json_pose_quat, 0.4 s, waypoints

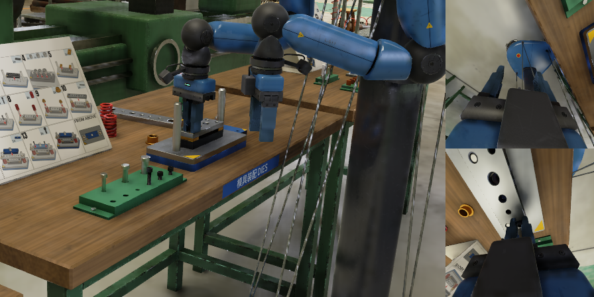R 338 -140 85, 0 0 -100, -52 86 0, 12. L 285 135 154, 0 0 -100, -14 -99 0, 65. Base. Camera 863 1323 529, -37 -88 -30, -93 36 7
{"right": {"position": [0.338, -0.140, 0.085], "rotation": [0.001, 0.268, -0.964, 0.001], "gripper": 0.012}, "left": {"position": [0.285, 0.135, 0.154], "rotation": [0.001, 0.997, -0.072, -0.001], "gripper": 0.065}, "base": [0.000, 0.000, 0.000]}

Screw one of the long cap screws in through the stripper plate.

{"right": {"position": [0.338, -0.139, 0.086], "rotation": [0.001, 0.275, -0.962, 0.001], "gripper": 0.027}}
